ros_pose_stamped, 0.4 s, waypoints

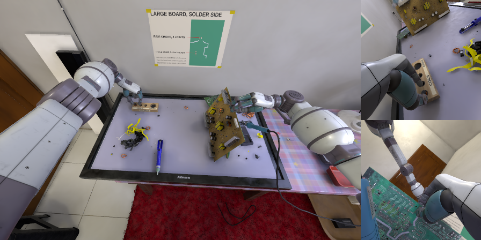R 697 -261 806, 8 80 -59, -6 60 80, 0, tips 22 52 152, 30 69 153, 8 69 153. L 906 293 652, -5 4 -100, -1 100 4, 12, tips 21 -35 153, 23 -81 155, 8 -54 93. Base. Head 0 52. Camera 231 0 1316, 62 0 -78, 0 -100 0
right_pose: {position: {x: 0.6974, y: -0.2612, z: 0.8056}, orientation: {x: -0.011, y: 0.892, z: 0.449, w: 0.050}}
right_gripper: {position: 0.0000}
right_thumb: {thumb_x: 0.0220, thumb_y: 0.0516, thumb_z: 0.1521}
right_index: {index_x: 0.0297, index_y: 0.0689, index_z: 0.1534}
right_middle: {middle_x: 0.0075, middle_y: 0.0694, middle_z: 0.1531}
left_pose: {position: {x: 0.9059, y: 0.2932, z: 0.6520}, orientation: {x: 0.007, y: -1.000, z: -0.018, w: 0.024}}
left_gripper: {position: 0.0117}
left_thumb: {thumb_x: 0.0214, thumb_y: -0.0355, thumb_z: 0.1532}
left_index: {index_x: 0.0230, index_y: -0.0808, index_z: 0.1548}
left_middle: {middle_x: 0.0084, middle_y: -0.0543, middle_z: 0.0926}
base: {forward: 0.0000, left: 0.0000, turn_left: 0.000}
head: {pan: -0.001, tilt: 0.902}

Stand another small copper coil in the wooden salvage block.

right_pose: {position: {x: 0.6971, y: -0.2610, z: 0.8070}, orientation: {x: -0.011, y: 0.891, z: 0.452, w: 0.051}}
right_thumb: {thumb_x: 0.0239, thumb_y: 0.0736, thumb_z: 0.1431}
right_index: {index_x: 0.0293, index_y: 0.0520, index_z: 0.1458}
right_middle: {middle_x: 0.0069, middle_y: 0.0556, middle_z: 0.1444}
left_pose: {position: {x: 0.9002, y: 0.2882, z: 0.6808}, orientation: {x: 0.022, y: -0.999, z: -0.024, w: 0.038}}
left_gripper: {position: 0.0116}
left_thumb: {thumb_x: 0.0212, thumb_y: -0.0348, thumb_z: 0.1532}
left_index: {index_x: 0.0233, index_y: -0.0813, index_z: 0.1550}
left_middle: {middle_x: 0.0083, middle_y: -0.0540, middle_z: 0.0919}
